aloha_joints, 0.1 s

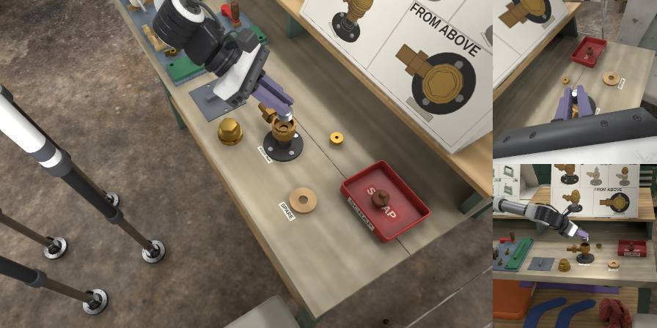R joints 7 87 94 119 142 66 109, 480 -547 131, 31 -71 -63, -91 -40 0, 10. Torso joints 626. Camera 165 -810 623, 32 40 -86, 70 -71 -7
[0.116, 1.519, 1.635, 2.082, 2.478, 1.148, 1.894, 0.09, 0.626]

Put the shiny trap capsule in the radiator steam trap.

[0.113, 1.508, 1.650, 2.080, 2.498, 1.141, 1.890, 0.00, 0.625]
